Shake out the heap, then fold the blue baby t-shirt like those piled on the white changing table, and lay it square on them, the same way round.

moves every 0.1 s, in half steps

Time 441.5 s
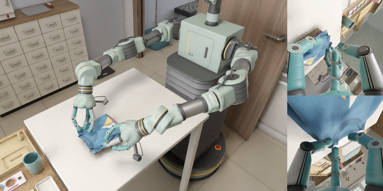C540 R431684413492582444488443419030t500485646i534520646m487508646e477639504 L463668380420559509461459417031t500516646i534480647m487492647e575623403

R502500513 L502496504
R503498511
hold
hold
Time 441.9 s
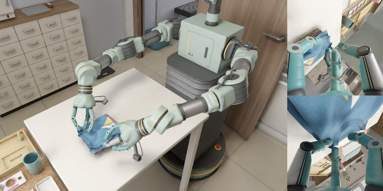C540 R430685413492582444487443419030t500485646i534520646m487508646e476640505 L463668380420559509461459417031t500516646i534480647m487492647e575623403

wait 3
R506496508
R507494510
R507496510
hold
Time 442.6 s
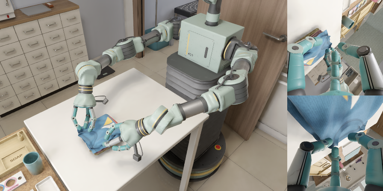C540 R431685414492582444488443419030t500485646i534520646m487508646e475640506 L463668380420559509461459417031t500516646i534480647m487492647e575623403

hold
hold
R504486507
R504474507
R504464507
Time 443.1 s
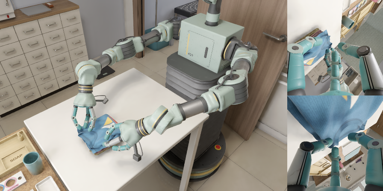C540 R431684414492582444488443419031t500485646i534520646m487508646e475639507 L463668380420559509461459417031t500516646i534480647m487492647e575623403

R506462508
R506464511
R503468514496500499500
R498470523491498497500
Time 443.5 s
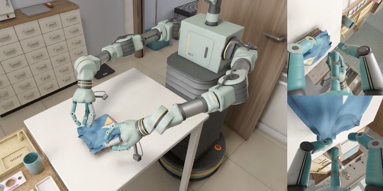C540 R431678414492582444487443419031t500485646i534520646m487508646e474636508 L463668380420559509461459417031t500516646i534480647m487492647e575623403

R494474533486498495500
R486476547478496491500
R481478559473496488500
R477482566470494485500
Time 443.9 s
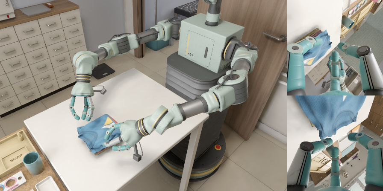C540 R429674420496576435486435425031t500485646i534520646m487508646e466641519 L463668380420559509461459417031t500516646i534480647m487492647e575623403

R477486566470494485500
R478492562473492485500
R482496554477492484500e486544547
R483498547480492484500
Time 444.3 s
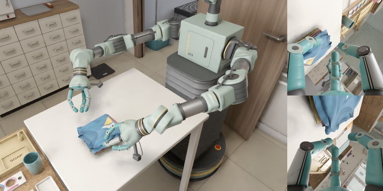C540 R426672429503566425484426435031t500485646i534520646m487508646e460648533 L463668380420559509461459417031t500516646i534480647m487492647e575623403

R486498542481492485500
R487500537485492486500
R490498534487492488500
R493498531488492489500
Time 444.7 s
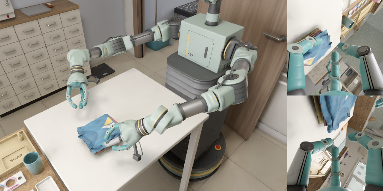C540 R423672436512556418480421442031t500485646i534520646m487508646e460653538 L463668380420559509461459417031t500516646i534480647m487492647e575623403

R494498527490492490500
R495498523491494492500
R496498519494494492500
hold
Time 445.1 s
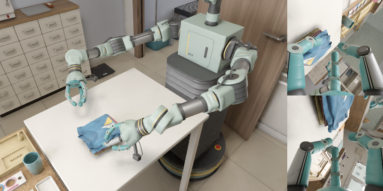C540 R422672440518551416478419446031t500485646i534520646m487508646e459654540 L463668380420559509461459417031t500516646i534480647m487492647e575623403

R502496507497498497500
hold
hold
hold
hold
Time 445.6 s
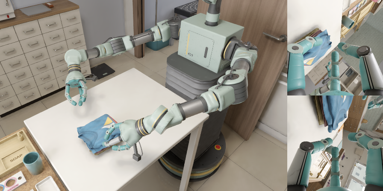C540 R421672440520550416477418447031t500485646i534520646m487508646e459654540 L463668380420559509461459417031t500516646i534480647m487492647e575623403

R504498501
R504498498
R503498497
hold
hold
